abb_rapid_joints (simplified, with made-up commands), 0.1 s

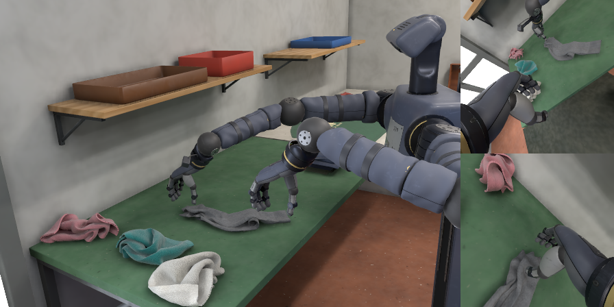R joints 91 -1 -109 38 70 -65 73, 758 -65 56, 0 0 -100, 91 -42 0, 62, tips 15 8 125, 21 85 125, 4 85 125, -12 86 122, -27 88 109. L joints 100 80 -84 121 96 -66 7, 460 288 193, 0 0 -100, -82 58 0, 52, tips 15 -13 124, 21 -80 125, 4 -80 125, -13 -81 122, -27 -83 109. Torso joints 606. Base. Camera 479 1228 647, 9 -94 -32, -100 -7 -5
T_ROB_R: MoveAbsJ [91.3,-0.9,-109.1,37.5,70.2,-64.8,73.1], v10, fine, tool0;
T_ROB_R: g_MoveTo 62.2;
T_ROB_R: Set_thumb [14.8,8.2,124.6];
T_ROB_R: Set_index [21.1,85.3,125.2];
T_ROB_R: Set_middle [4.2,85.4,125.3];
T_ROB_R: Set_ring [-12.5,86.0,121.7];
T_ROB_R: Set_little [-27.5,87.8,109.2];
T_ROB_L: MoveAbsJ [100.2,80.4,-84.4,120.8,95.6,-65.6,6.7], v10, fine, tool0;
T_ROB_L: g_MoveTo 51.7;
T_ROB_L: Set_thumb [14.7,-13.3,124.0];
T_ROB_L: Set_index [21.4,-79.9,125.0];
T_ROB_L: Set_middle [3.9,-80.0,125.0];
T_ROB_L: Set_ring [-12.6,-81.0,121.6];
T_ROB_L: Set_little [-27.1,-83.1,109.2];
Set_torso [605.6];
Set_base [0.0,0.0,0.0];

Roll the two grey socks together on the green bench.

T_ROB_R: MoveAbsJ [91.2,-0.1,-109.4,39.2,69.6,-64.8,74.3], v80, fine, tool0;
T_ROB_R: g_MoveTo 56.0;
T_ROB_R: Set_thumb [14.8,11.2,124.5];
T_ROB_R: Set_index [21.1,82.4,125.2];
T_ROB_R: Set_middle [4.2,82.4,125.3];
T_ROB_R: Set_ring [-12.5,83.0,121.7];
T_ROB_R: Set_little [-27.5,85.1,109.2];
T_ROB_L: MoveAbsJ [100.2,80.4,-84.4,120.8,95.5,-65.7,6.7], v10, fine, tool0;
T_ROB_L: g_MoveTo 51.9;
T_ROB_L: Set_thumb [14.8,-13.5,124.0];
T_ROB_L: Set_index [21.3,-79.6,125.0];
T_ROB_L: Set_middle [3.9,-79.2,125.0];
T_ROB_L: Set_ring [-12.6,-81.1,121.6];
T_ROB_L: Set_little [-27.0,-83.1,109.2];
Set_base [0.2,0.0,0.0];
